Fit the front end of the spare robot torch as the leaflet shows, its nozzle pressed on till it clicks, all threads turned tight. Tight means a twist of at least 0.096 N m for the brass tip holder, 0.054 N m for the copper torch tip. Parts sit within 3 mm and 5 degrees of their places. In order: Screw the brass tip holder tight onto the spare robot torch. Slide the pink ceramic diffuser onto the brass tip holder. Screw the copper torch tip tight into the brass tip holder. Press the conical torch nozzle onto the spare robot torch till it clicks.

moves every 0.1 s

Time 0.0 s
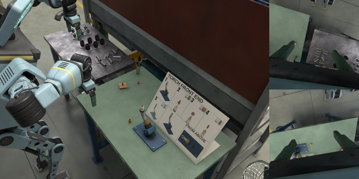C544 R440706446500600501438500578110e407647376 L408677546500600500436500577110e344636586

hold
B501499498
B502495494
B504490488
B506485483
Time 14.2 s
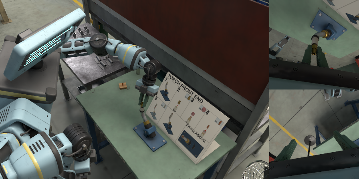C544 R454706350500600500482500598110e392647305 L506727455476593471578500438015e451670506

L501501499500519499500
hold
hold
hold
L502501498500501499511
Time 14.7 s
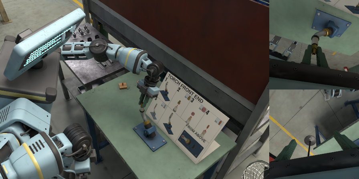C544 R454706350500600500482500598110e392647305 L506727455472593475567501426015e451672500

hold
hold
hold
L500499501502493498500
L500499501505481496500
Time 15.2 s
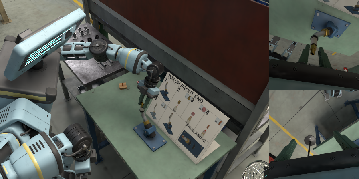C544 R454707350500600500482500598110e392647305 L506728455474593475569500428026e451671501

L500499502507473494500
L500499502509469494500
L499499501510467494500e493469507
L500500500511466496500
L500501501512465498500
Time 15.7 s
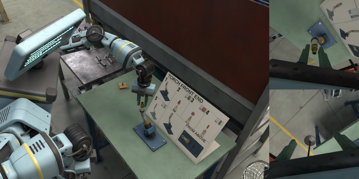C544 R454707350500600500482500598110e392647305 L506727455495598483596500471026e448657509

L500502501513465499500
L500502501511469500500
L500501500506482500500e500500489
L500501500502494500500
hold
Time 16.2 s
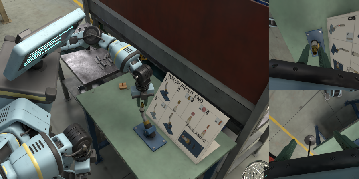C544 R454706350500600500482500598110e392647305 L506728456501600500598499521026e447653501

hold
L501499500
L501499499500500500474
hold
hold
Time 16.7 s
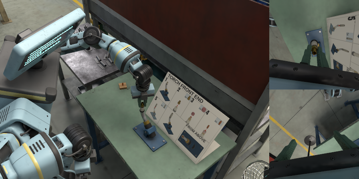C544 R454706350500600500482500598110e392647305 L507728456500600500598500521016e447654501

hold
L500500500500504500500
L500501500500522500500
L500502500500542500500
L500502500501551500500
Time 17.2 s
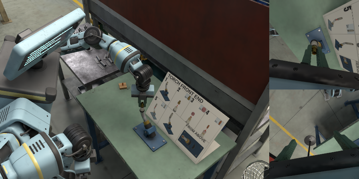C544 R454706350500600500482500598110e392647305 L507728456500600499599500488015e448655502

L500502500501553500500
L500502500500554500500
L500501500500554500500
L501501500500553500500
L501501499500553499500
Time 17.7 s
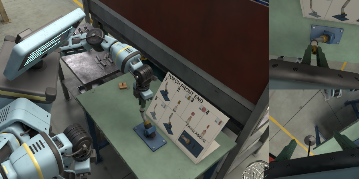C544 R454706350500600500482500598110e392647305 L507728456500600500543500410015e449660505

L501501499500553499500
L501501499500553500500e500504502
L501501499500553499500
L501501499500554499500
L501501499500554500500
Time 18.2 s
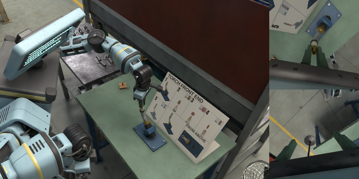C544 R454706350500600500482500598110e392647305 L507728456500600500456500410015e450663506

L501501498500553499500
L501501498500553499500
L500500498500553500500
L500500498500553500500
L500500498500553499500e501501500
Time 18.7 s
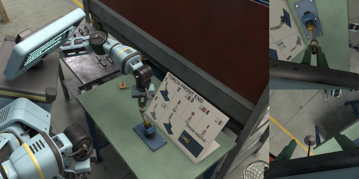C544 R454706351500600500482500598110e392647305 L507728456500600500400500499015e450666508

L500500498500554499500
L500500498500554500500
L500499498500553500500
L500499498500553499500
L499499498500553500500
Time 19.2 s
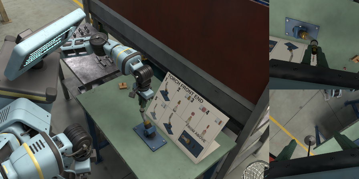C544 R455706351500600500482500598110e392647305 L507728456500600500446500584015e451668508

L499498498500554500500
L499498498500554499500
L499497498500550499500
L499497498500531500500
hold
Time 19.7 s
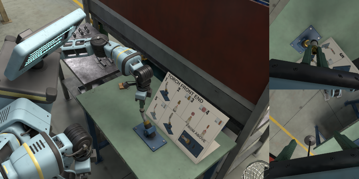C544 R455706350500600500482500598110e392647305 L507728456500600500527500596015e451671509

hold
L499497499500500500500
L500500500
hold
hold
hold
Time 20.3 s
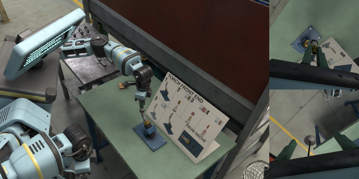C544 R454706350500600500482500598110e392647305 L507728456500600500531500595015e451671509

L499500500500500500511
hold
hold
hold
L501500500500498500500
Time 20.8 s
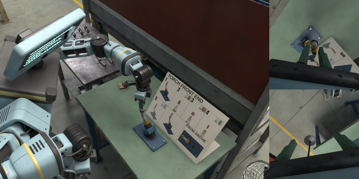C544 R454706350500600500482500598110e392647305 L507728456500600500531500595026e451671509

L500499499500482500500
L500498499500461500500
L500498499500450500500
L500499500499447500500
L500500500499446500500
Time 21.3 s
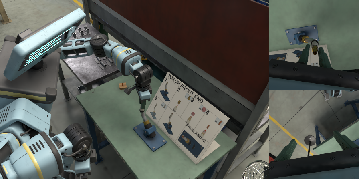C544 R454706350500600500482500598110e392647305 L507728456500600500473500596026e451670509

L500500501500447501500
L500500500500447501500
L500501500500447500500e499493498
L500501500500447500500
L500500500499447500500
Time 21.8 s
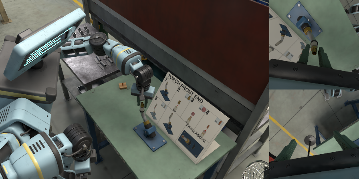C544 R454706350500600500482500598110e392647305 L507728456500600500402500519026e450667508

L500500500499447500500
L500500500500447500500
L500500500500446500500
L500500500500446500500
L500500500500447500500
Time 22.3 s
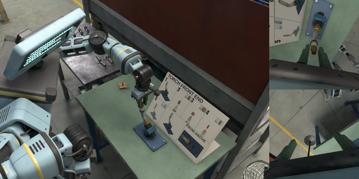C544 R454706350500600500482500598110e392647305 L507728456500600500432500427026e450665507

L500500500500447500500
L500500500499447500500e499492497
L500500500499447500500
L500500500500447500500
L499501500500447501500
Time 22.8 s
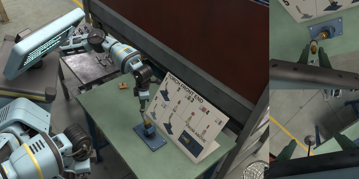C544 R454706350500600500482500598110e392647304 L507728456500600500525500403026e449662506

L500500500500447501500
L501500500500447500500
L500500500500447500500
L499500500500447500500
L500500500500447500500e497491496
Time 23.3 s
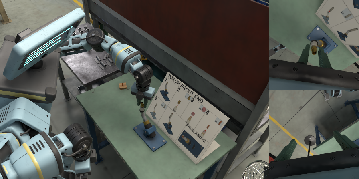C544 R454706350500600500482500598110e392647304 L507728456500600500595500470026e449659504

L500500500499448500500
L500500501500464500500
L500499501500486500500
hold
L500500500500500500474
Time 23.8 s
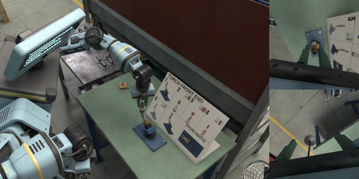C544 R454706350500600500482500598110e392647305 L507728456500600500598500521026e448657503

hold
hold
hold
L500500500500502500500
L500500500500519500500
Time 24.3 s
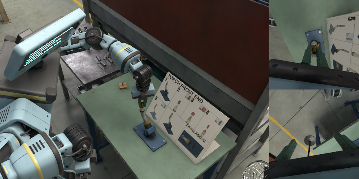C544 R454706350500600500482500598110e392647305 L507728456500600500598500521015e448657503

L500500500500539500500
L500500500500550500500
L500500500500553500500
L500500500500553500500
L500500500500553500500
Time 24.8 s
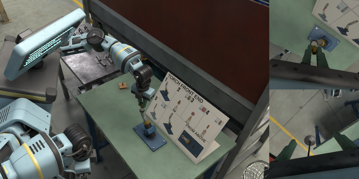C544 R454706350500600500482500598110e392647305 L507728456500600500578500437015e449661505

L500500500500553499500e501502502
L500500500500553499500
L500500500501553499500
L500500500500553499500
L500500500500554500500
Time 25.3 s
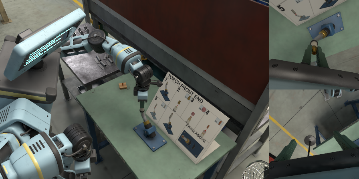C544 R454706350500600500482500598110e392647305 L507728456500600500489500401015e450663507

L500500500500554500500
L500500500500553499500
L500500500500553499500
L500500500500553500500
L500500500501553500500
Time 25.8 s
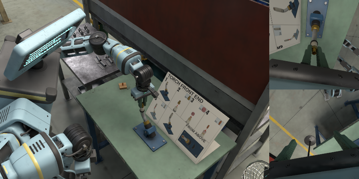C544 R454706350500600500482500598110e392647305 L507728456500600500410500457015e450667508

L500500500500553499500e501500500
L500500500500553499500
L500500500500553499500
L500500500500553500500
L500500500501554499500
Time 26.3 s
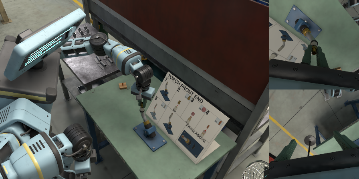C544 R454706350500600500482500598110e392647305 L507729456500600500415500553015e451669509

L500500500500554499500
L500500500500553500500
L500500500500553500500
L500500500500553500500
L500500500501552499500
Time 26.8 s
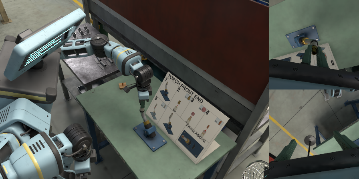C544 R454706350500600500482500598110e392647305 L507729456500600500500500600015e451671509

L500500500500535499500
L500500500500514500500
hold
hold
L500500500500500500511
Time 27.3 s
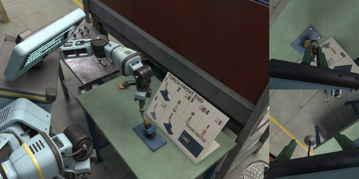C544 R454706350500600500482500598110e392647305 L507729456500600500531500595015e451672509

hold
hold
hold
L500500500500498500500
L500500500500482500500
